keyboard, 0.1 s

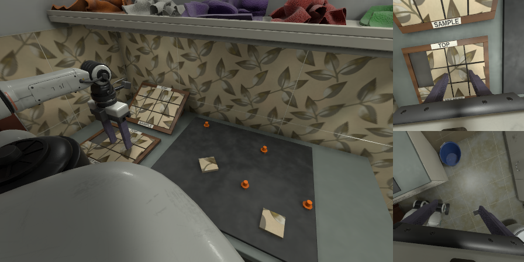R 477 258 -170, 0 100 0, 56 0 -83, 128. L -281 436 492, 0 100 0, 90 0 -43, 63. Base. Head 56 38. Camera 477, 0 62 79, 100 0 0

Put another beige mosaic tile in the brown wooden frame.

L> d6 r7 s3 z7
